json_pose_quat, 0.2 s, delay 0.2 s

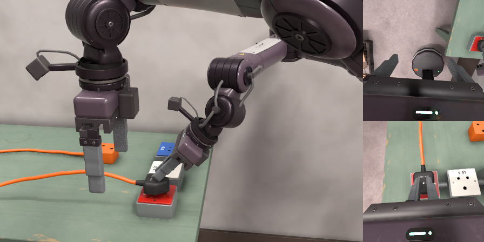R 541 -180 95, 67 0 -74, 0 -100 0, 13. L 555 117 284, 0 0 -100, 0 -100 0, 110. Camera 368 669 603, 13 -90 -40, -99 -14 -1
{"right": {"position": [0.541, -0.180, 0.095], "rotation": [0.002, -0.933, -0.001, -0.359], "gripper": 0.013}, "left": {"position": [0.555, 0.117, 0.284], "rotation": [0.001, -1.000, 0.000, 0.001], "gripper": 0.110}}

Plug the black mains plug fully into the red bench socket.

{"right": {"position": [0.540, -0.180, 0.081]}, "left": {"position": [0.555, 0.118, 0.284], "rotation": [0.001, -1.000, 0.000, 0.000]}}
